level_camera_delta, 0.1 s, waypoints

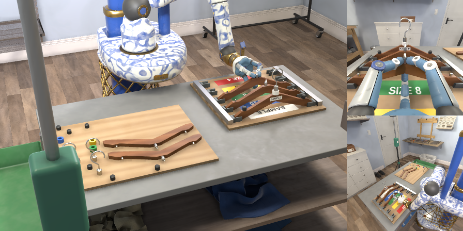R 300 832 1696, 33 -3 -94, -81 50 -30, 23, tips 0 -12 146, 11 5 146, -30 17 146. Base. Camera 921, -1 51 86, 100 2 0

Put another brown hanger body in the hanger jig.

R500500500502500500485t501513493i486489490m513491495 B500500500
